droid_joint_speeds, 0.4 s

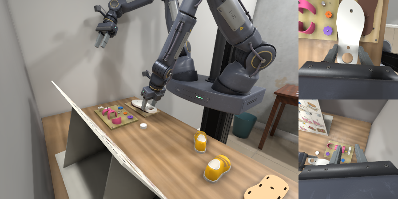R joints -19 8 -44 98 19 45 121, 499 -354 1155, 54 21 -82, 36 -93 0, 35. L joints -38 60 -8 110 53 12 73, 361 -109 866, 2 -41 -91, -100 -2 -1, 55. Torso joints 584. Base. Camera 767 447 1173, -55 -75 -37, -81 59 2

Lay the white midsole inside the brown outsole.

[0.00, 0.00, 0.00, 0.00, 0.00, 0.00, 0.00, 0.68, -0.08, 0.05, 0.02, -0.03, 0.03, -0.02, 0.06, 0.59, 0.000, 0.000, 0.000, 0.000]
